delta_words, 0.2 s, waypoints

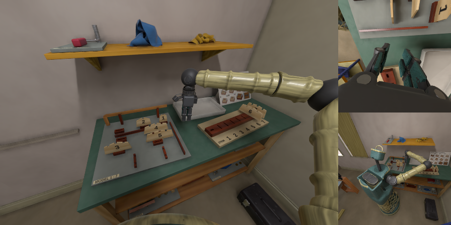R 102 411 539, 0 100 -1, 5 1 100, 36. Base. Head 1 36. Camera 1484, 0 58 81, 100 0 0

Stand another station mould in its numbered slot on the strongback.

R left 51 down 1 near 16 ccw 6 B500500500 E500500
